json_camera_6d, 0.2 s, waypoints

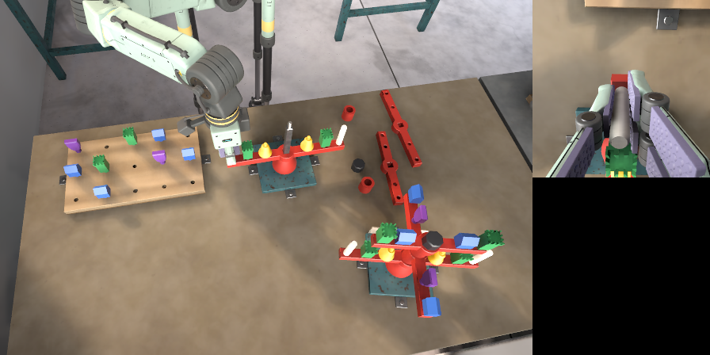R -79 -50 792, 1 46 89, -19 -87 45, 11. Camera 776, 2 -46 -89
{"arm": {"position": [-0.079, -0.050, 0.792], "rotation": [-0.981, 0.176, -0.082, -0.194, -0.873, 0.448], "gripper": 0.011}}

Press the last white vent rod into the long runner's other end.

{"arm": {"position": [-0.080, -0.040, 0.810], "rotation": [-0.979, 0.204, -0.026, -0.193, -0.872, 0.450], "gripper": 0.000}}
